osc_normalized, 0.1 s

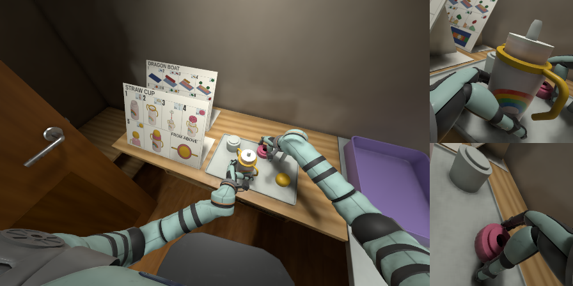R 581 -99 25, 0 0 -100, 88 48 0, 81, tips 13 -10 103, 18 87 105, 3 90 105. L 458 -16 36, 56 -67 -49, -77 -64 0, 81, tips 13 10 103, 18 -89 104, 3 -89 105. Base. Head 14 44. Camera 137 19 600, 60 17 -78, 23 -97 -3

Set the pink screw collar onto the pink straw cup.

[0.000, 0.000, 0.000, 0.000, 0.000, 0.000, -0.75, 0.000, 0.000, 0.000, 0.000, 0.000, 0.000, 0.000, 0.000, 0.000, 0.000, 0.000, 0.000, 0.000, 0.000, 0.000, -0.91, 0.000, 0.000, 0.000, 0.000, 0.000, 0.000, 0.000, 0.000, 0.000, 0.000, 0.000, 0.000, 0.000, 0.000]
